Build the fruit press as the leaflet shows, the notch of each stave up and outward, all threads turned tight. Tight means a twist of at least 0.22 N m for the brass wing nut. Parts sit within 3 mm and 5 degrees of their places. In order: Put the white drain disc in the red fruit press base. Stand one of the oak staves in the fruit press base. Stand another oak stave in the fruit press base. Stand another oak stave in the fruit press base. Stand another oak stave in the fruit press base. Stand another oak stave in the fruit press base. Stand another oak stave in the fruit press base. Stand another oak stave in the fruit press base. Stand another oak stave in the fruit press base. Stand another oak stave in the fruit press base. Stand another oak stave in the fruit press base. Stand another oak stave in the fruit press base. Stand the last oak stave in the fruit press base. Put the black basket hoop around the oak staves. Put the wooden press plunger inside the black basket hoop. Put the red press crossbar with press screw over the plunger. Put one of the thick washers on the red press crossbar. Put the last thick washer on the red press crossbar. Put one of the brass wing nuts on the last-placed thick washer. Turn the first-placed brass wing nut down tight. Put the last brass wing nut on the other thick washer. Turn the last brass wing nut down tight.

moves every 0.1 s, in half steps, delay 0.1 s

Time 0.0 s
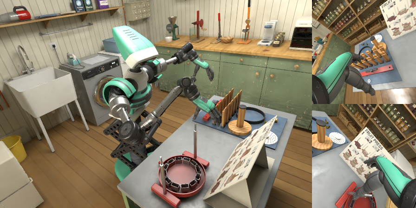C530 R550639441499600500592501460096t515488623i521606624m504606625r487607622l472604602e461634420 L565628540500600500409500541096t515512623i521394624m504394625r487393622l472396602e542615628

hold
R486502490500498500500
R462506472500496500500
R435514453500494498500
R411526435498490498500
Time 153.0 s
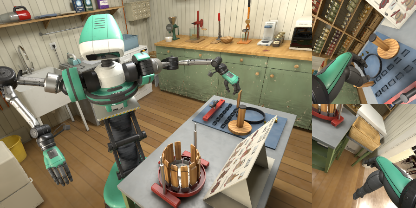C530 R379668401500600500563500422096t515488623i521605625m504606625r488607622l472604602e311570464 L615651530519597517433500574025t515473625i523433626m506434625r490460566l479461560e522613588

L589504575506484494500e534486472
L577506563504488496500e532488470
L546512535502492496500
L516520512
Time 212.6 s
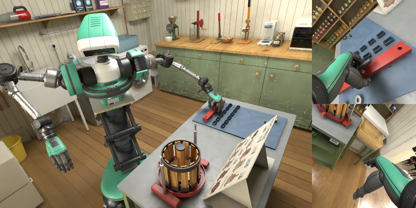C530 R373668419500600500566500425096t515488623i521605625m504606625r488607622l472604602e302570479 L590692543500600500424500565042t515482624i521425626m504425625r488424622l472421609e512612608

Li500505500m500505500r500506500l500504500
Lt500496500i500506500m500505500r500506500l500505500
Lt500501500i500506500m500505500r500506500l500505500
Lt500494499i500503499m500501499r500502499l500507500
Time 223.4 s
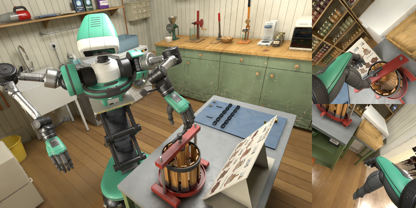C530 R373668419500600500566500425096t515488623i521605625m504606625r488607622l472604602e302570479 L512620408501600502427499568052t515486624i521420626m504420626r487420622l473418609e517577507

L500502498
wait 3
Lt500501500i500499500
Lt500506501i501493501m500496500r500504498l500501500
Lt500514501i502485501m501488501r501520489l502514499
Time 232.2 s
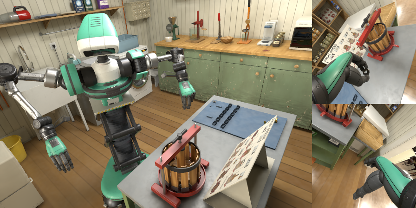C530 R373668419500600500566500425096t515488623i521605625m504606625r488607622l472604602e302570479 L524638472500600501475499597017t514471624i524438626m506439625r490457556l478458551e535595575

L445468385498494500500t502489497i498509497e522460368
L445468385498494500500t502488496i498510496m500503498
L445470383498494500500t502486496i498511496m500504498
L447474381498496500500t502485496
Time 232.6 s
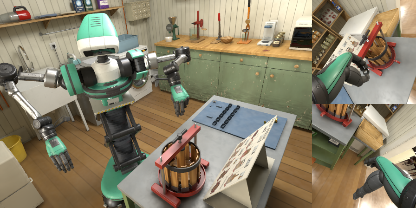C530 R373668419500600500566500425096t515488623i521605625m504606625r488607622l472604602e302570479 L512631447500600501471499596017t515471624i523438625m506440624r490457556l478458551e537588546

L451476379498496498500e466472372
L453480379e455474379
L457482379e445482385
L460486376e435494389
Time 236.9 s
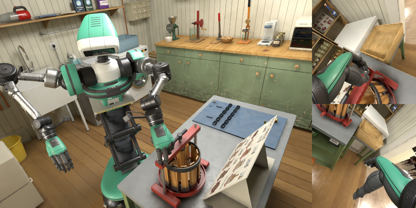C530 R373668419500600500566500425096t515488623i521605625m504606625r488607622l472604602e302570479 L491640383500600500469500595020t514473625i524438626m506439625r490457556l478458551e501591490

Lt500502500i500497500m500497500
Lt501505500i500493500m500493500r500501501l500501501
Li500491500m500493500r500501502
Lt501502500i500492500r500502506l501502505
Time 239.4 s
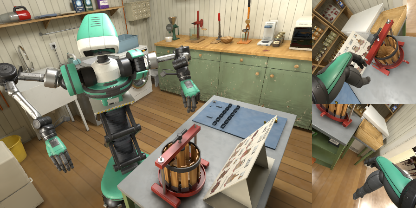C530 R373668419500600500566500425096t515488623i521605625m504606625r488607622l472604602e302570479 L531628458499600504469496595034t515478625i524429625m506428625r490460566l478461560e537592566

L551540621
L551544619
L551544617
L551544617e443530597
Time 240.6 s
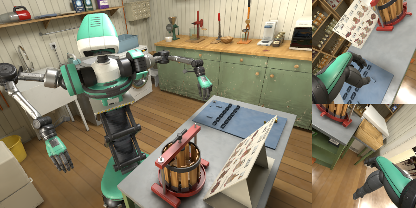C530 R373668419500600500566500425096t515488623i521605625m504606625r488607622l472604602e302570479 L565656528499600503468497595034t515478625i524429625m506428625r490460566l478461560e506608614

L567554603498500498500e490520502
L569554601498500498500e502522494
L569554601e510522488
L569556599500500498500
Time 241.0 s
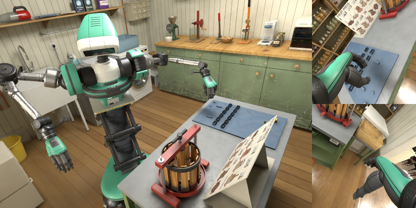C530 R373668419500600500566500425096t515488623i521605625m504606625r488607622l472604602e302570479 L580667550499600501468499595034t515478625i524429625m506428625r490460566l478461560e503612614

L569556597
L565552591500500498500
L555548579
L533540548
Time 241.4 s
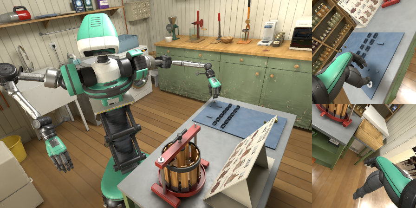C530 R373668419500600500566500425096t515488623i521605625m504606625r488607622l472604602e302570479 L596680573500600499468500595034t515478625i524429625m506428625r490460566l478461560e512617606

L512530516
L500516502
hold
hold
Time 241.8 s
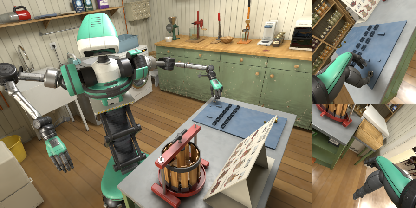C530 R373668419500600500566500425096t515488623i521605625m504606625r488607622l472604602e302570479 L599686577500600500468500595034t515478625i524429625m506428625r490460566l478461560e514618604

hold
hold
L502520500
L502540498
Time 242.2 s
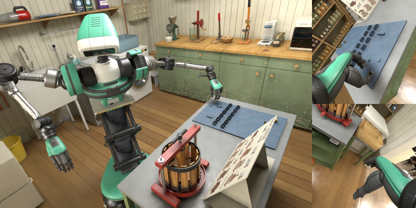C530 R373668419500600500566500425096t515488623i521605625m504606625r488607622l472604602e302570479 L599687577500600500468500595034t515478625i524429625m506428625r490460566l478461560e515619603

L502544498
L502534498t500496500i500503500m500502500
L500518500t500493500i500505500m500505500
Li500505500
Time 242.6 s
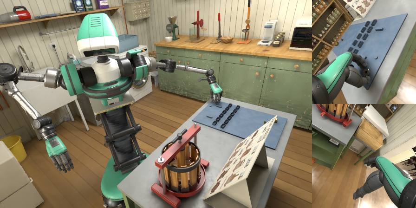C530 R373668419500600500566500425096t515488623i521605625m504606625r488607622l472604602e302570479 L600695577500600500468500595028t515475625i524432625m506431625r490460566l478461560e516622600

Lt500494500i500505500m500505500
L500500500t500495500i500505500m500505500
Lt500494500i500505500m500505500
Lt500496499i500502500m500501500
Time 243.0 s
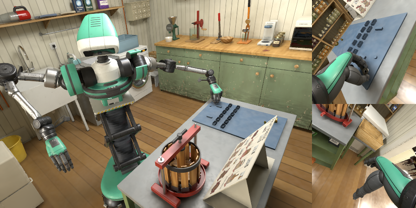C530 R373668419500600500566500425096t515488623i521605625m504606625r488607622l472604602e302570479 L599695577500600500468500595020t515470625i524436626m506435626r490460566l478461560e516622600

Lt501490497i499504499m500503499r500499499l501500499
Lt502484494i499506497m500505497r500500497l501500497
Lt502483494i498508497m500507496
L500496500t501483495i498509497m500509497r500500497l501500497
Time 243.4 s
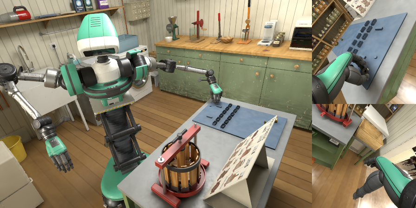C530 R373668419500600500566500425096t515488623i521605625m504606625r488607622l472604602e302570479 L599695577500600500468500595017t515468624i524436625m506435625r490460564l479461558e516622600

L500478498t501484495m500509497r500500497l501500498
L496460492l500500498
L484456474r500500497l500500498
L469460448
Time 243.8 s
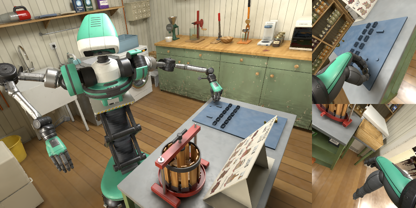C530 R373668419500600500566500425096t515488623i521605625m504606625r488607622l472604602e302570479 L599690575500600500468500595017t515468624i524436625m506436625r490460561l479461555e515620602

L457458423r500499497l500499498
L449454405500500502500
L443452397
L443452395r500499499l500499498
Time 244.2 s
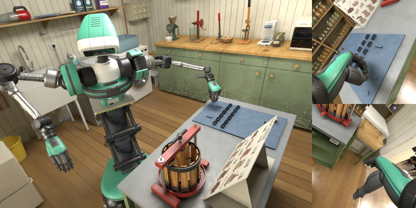C530 R373668419500600500566500425096t515488623i521605625m504606625r488607622l472604602e302570479 L587679555500600501468499595017t515468624i524436625m506436625r490460558l478460553e508614611

L443452395500500500500e494478510
L443452395e504480502
L443452395500500502500r500499499e514482494
L443452395e524480486
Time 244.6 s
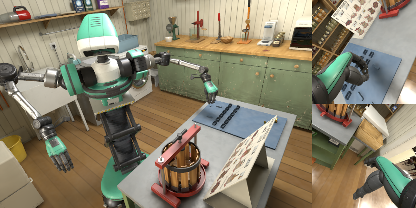C530 R373668419500600500566500425096t515488623i521605625m504606625r488607622l472604602e302570479 L575669533500600502468499595017t515468624i524436625m506436625r490459557l478459551e508610612

L445450393500500502500e532482478
L449450393r499499499e538482472
L451450393e546484459
L453448393500500500500e549484451
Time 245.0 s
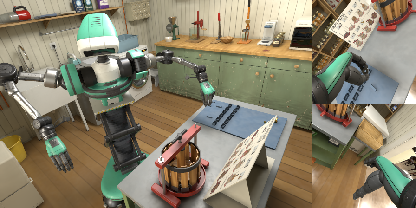C530 R373668419500600500566500425096t515488623i521605625m504606625r488607622l472604602e302570479 L563659510500600502468498595017t515468624i524436625m506436625r490458556l478459551e516606606

L455446391e553482441
L459446390
L461446388
L463446388498500500500
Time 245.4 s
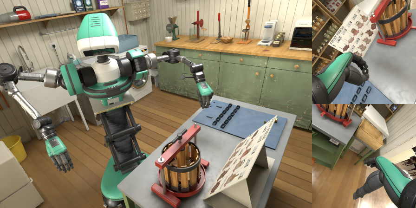C530 R373668419500600500566500425096t515488623i521605625m504606625r488607622l472604602e302570479 L554647487500600502468498595017t515468624i524436625m506436625r489457556l478459551e528601591

L463448388
L463450388
L461452388498500500500
L459452388
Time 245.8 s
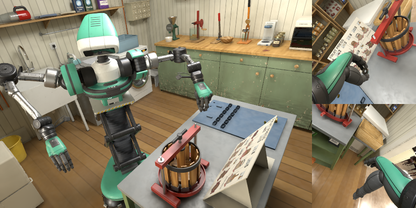C530 R373668419500600500566500425096t515488623i521605625m504606625r488607622l472604602e302570479 L546637463499600501468499595017t515468624i524436625m506436625r489457556l478459551e536594570

L457454389e513462392
L459454388498500498500e503462392
L461460394e491466398
L465472410e487474412
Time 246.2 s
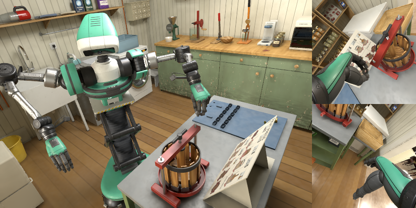C530 R373668419500600500566500425096t515488623i521605625m504606625r488607622l472604602e302570479 L537628439500600501468499595017t515468624i524436625m506436625r489457556l478459551e537586547

L479494446
L496514482
L502518502
L502510504
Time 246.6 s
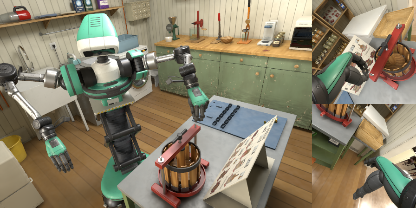C530 R373668419500600500566500425096t515488623i521605625m504606625r488607622l472604602e302570479 L534629432500600501468499595017t515468624i524436625m506436625r489457556l478459551e536585540

hold
hold
hold
hold
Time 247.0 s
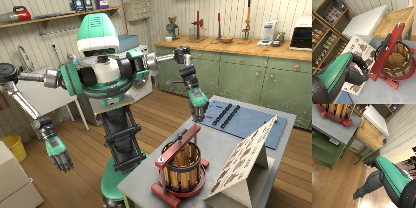C530 R373668419500600500566500425096t515488623i521605625m504606625r488607622l472604602e302570479 L534629432500600500468500595017t515468624i524436625m506436625r489457556l478459551e536585540

L500500502
hold
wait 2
L498506504
L496512508
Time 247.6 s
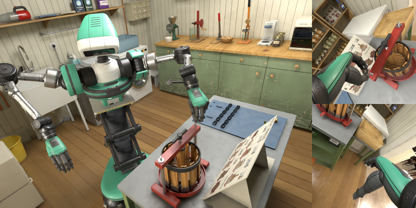C530 R373668419500600500566500425096t515488623i521605625m504606625r488607622l472604602e302570479 L534630432500600500468500595017t515468624i524436625m506436625r489457556l478459551e536585540

L496518508
L498520504
L500518500
L500512500
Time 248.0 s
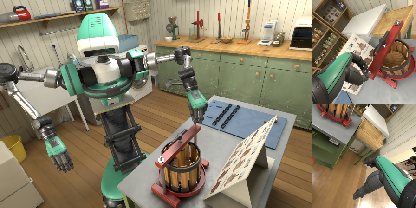C530 R373668419500600500566500425096t515488623i521605625m504606625r488607622l472604602e302570479 L533633433500600500468500595017t515468624i524436625m506436625r489457556l478459551e536587541

L500508500
L500506500
L502506500
L502506500
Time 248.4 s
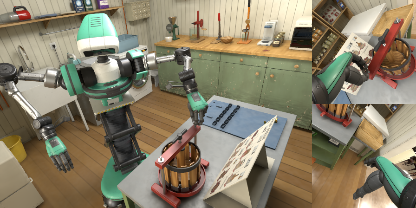C530 R373668419500600500566500425096t515488623i521605625m504606625r488607622l472604602e302570479 L533636433500600500468500595017t515468624i524436625m506436625r489457556l478459551e536588541

L502506500
L500504500
L500502500
hold
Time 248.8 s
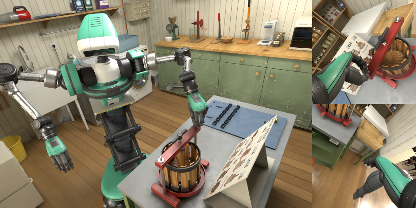C530 R373668419500600500566500425096t515488623i521605625m504606625r488607622l472604602e302570479 L534637433500600500468500595017t515468624i524436625m506436625r489457556l478459551e536588541

L498500500
hold
L500500500t501485496i499509498m500509496
hold
hold
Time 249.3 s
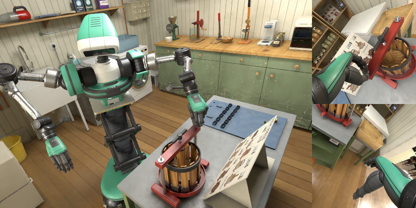C530 R373668419500600500566500425096t515488623i521605625m504606625r488607622l472604602e302570479 L534637433500600500468500595017t515469625i524437625m506436625r489457556l478459551e536588541

hold
L502508500t502483495i498507498
L502516498t501487496i499505498m500506498
L502514498t500496499i500502499m500502499
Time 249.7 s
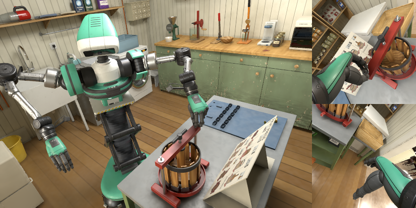C530 R373668419500600500566500425096t515488623i521605625m504606625r488607622l472604602e302570479 L534639433500600500468500595017t514469625i524437626m506436625r489457556l478459551e536589541

Lt500501500i501500500m500499500
Lt500501500i500499500m500499500
Lt500501500i500498500m500498500
Lt500502500i499497500m500498500
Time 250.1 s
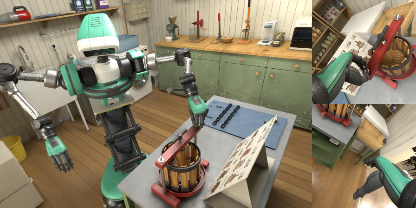C530 R373668419500600500566500425096t515488623i521605625m504606625r488607622l472604602e302570479 L534639433500600500468500595021t514471625i525436625m506434625r489457556l478459551e536589541

Lt500507500i499494500m500494500r500501501l500501501
Lt501509499i499494500m500494500r501503503
Lt501506499m500496500r500502506l501502505
Lt501501500m500499501r500501504l501501504
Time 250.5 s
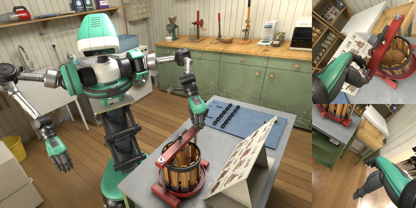C530 R373668419500600500566500425096t515488623i521605625m504606625r488607622l472604602e302570479 L534639433500600500468500595035t515479624i524429625m506428625r490460559l478460553e536589541

Lt500499500r500500503
Lm500501500r500499504l500500502
L500494500r500500504
L500474500r500499503l500500502
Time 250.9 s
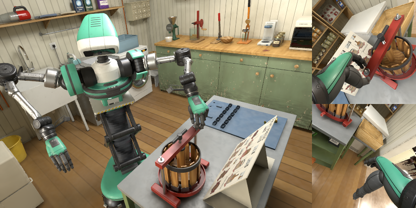C530 R373668419500600500566500425096t515488623i521605625m504606625r488607622l472604602e302570479 L534639433500600500468500595034t515478624i524429625m506429625r490460563l478461556e536589541

L502454502r500500502l501500502
L508452510e500482510
L522462522l501500502
L544466539500496500500
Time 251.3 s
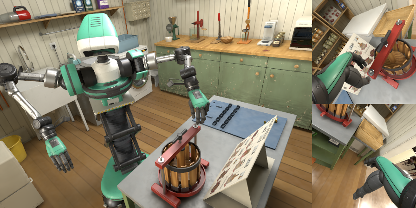C530 R373668419500600500566500425096t515488623i521605625m504606625r488607622l472604602e302570479 L535631434500600500468500595034t515478624i524429625m506429625r490460566l479461558e536587542

L567462557500488500500
L581458571500478500500
L585454575500470500500
L587452575500466500500
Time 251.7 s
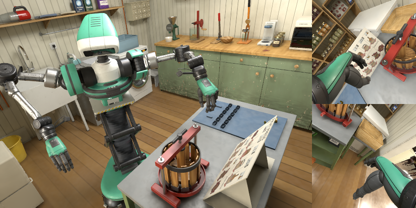C530 R373668419500600500566500425096t515488623i521605625m504606625r488607622l472604602e302570479 L550623447500600500457500591034t515478624i524429625m506429625r490460566l479461560e537587552

L589452573502462500500e496494538
L589450569502460500500e496490528
L589448567500458500500e498492516
L589444569500456500500e498492510
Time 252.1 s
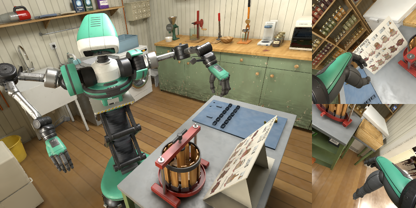C530 R373668419500600500566500425096t515488623i521605625m504606625r488607622l472604602e302570479 L569612462500600500434500575034t515478624i524429625m506429625r490460566l479461560e537586561

L585442569502456500500e498484500
L583436567502458500500
L579432565500462500500
L575426563500464498500
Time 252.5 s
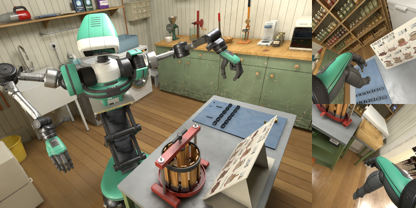C530 R373668419500600500566500425096t515488623i521605625m504606625r488607622l472604602e302570479 L590597478499600500412499548034t515478624i524429625m506429625r490460566l479461560e536583561

L569426563502468498500
L557434553502478498500
L545450541502486498500
L526472524
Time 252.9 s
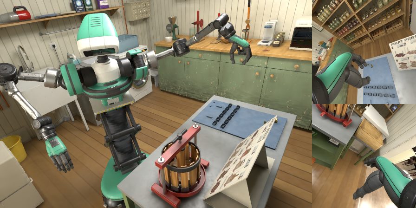C530 R373668419500600500566500425096t515488623i521605625m504606625r488607622l472604602e302570479 L603584490500600500405500531034t515478624i524429625m506429625r490460566l479461560e535577557

L508490508500498500500
hold
hold
hold
hold
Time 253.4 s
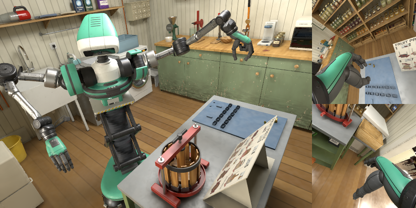C530 R373668419500600500566500425096t515488623i521605625m504606625r488607622l472604602e302570479 L604583491500600500405500530034t515478624i524429625m506429625r490460566l479461560e535577556

B500502500
B500509499
B500519498
L506504504500500500500 B499529497
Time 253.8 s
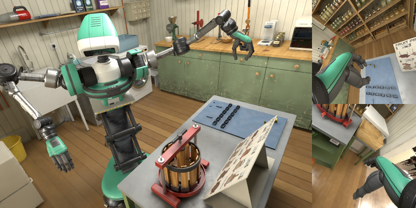C530 R374669420500600501566500424096t515488623i521605625m504606625r488607622l472604602e304570480 L605582491500600500405500531034t515478624i524429625m506429625r490460566l479461560e536577557

L512506506 B499537496
B499545495
B499550494
B499553494
